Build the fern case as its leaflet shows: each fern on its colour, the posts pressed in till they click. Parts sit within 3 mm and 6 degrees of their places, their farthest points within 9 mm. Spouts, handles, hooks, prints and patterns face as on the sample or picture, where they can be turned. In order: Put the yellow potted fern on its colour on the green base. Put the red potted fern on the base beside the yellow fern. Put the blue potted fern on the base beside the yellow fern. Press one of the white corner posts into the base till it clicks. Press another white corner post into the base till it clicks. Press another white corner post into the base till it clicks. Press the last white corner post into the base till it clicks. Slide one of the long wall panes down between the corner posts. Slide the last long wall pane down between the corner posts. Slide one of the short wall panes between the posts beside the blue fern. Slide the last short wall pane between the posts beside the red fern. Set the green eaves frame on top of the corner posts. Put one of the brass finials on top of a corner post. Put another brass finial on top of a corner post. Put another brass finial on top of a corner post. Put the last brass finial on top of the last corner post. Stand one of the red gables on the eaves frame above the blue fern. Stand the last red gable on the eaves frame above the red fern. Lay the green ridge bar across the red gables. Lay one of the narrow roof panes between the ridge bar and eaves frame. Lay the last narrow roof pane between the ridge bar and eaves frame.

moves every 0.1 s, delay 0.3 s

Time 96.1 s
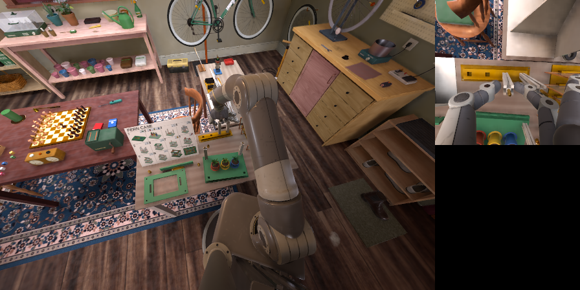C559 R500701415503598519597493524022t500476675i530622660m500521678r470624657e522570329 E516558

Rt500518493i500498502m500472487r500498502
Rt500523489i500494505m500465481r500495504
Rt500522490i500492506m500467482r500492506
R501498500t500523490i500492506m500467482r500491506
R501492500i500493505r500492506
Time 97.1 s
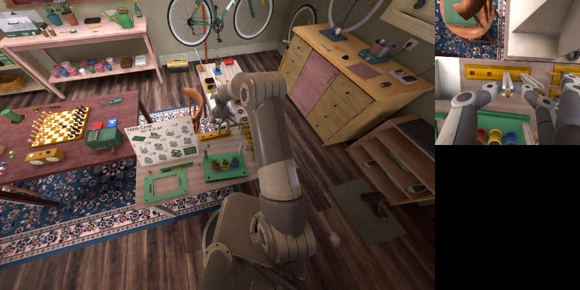C559 R501698415497598518597498525012t500481674i530609669m500516676r470609670e527568329 E516558

R492475459i500501499
R491483453499502500500i500500499
R490488451i500497501
R490489451499501500500i500495502
R490489450499502500500i500494503
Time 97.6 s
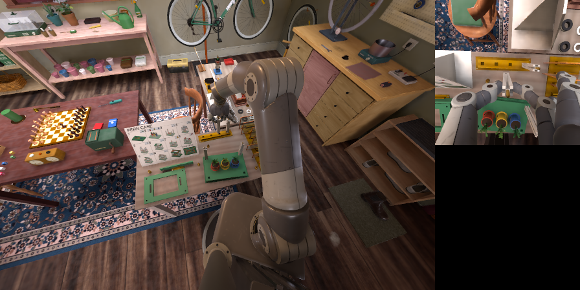C559 R498682402497598519597498523012t500481674i530605672m500516677r470604673e526552316 E516558

R490489451i500494503e499478469
R490490451499501500500i500494502e500480468
R490490451500501499500e500482467
R490489451499502499500e501483466
R490488451499502500500
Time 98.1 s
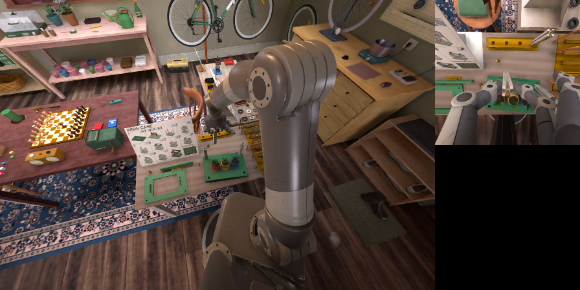C559 R493675375498598518598499520012t500481674i530598675m500516677r470606672e524538298 E516558

R490490451
R490492451499501500500
R490500452499502500500
R491511455
R493527466499501499500
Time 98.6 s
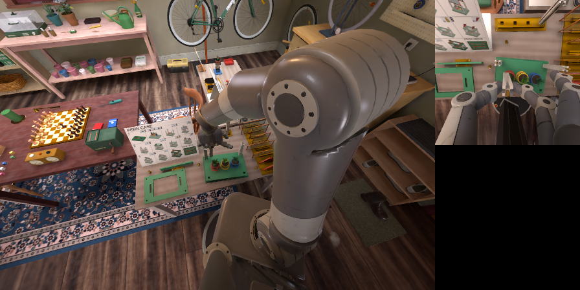C559 R487669348498598519598498517012t500481674i530594676m500516677r470606672e525529278 E516558

R495540478499501500500
R497545489499501500500
R499542496500501500500
R500531499
R501519500
